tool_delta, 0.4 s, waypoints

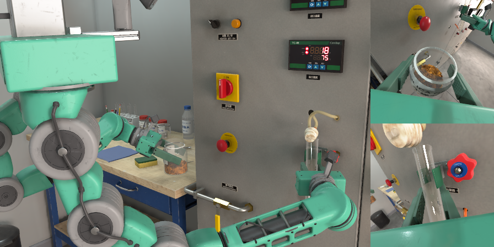R 333 400 1026, 9 -4 99, 100 1 -9, 32. L -32 424 1211, 90 42 -13, -14 0 -99, 79. Base. Camera 649, -1 25 97, 100 4 0

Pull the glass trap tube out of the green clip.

R496475477529500499468 L516501491500500500494 B500500500
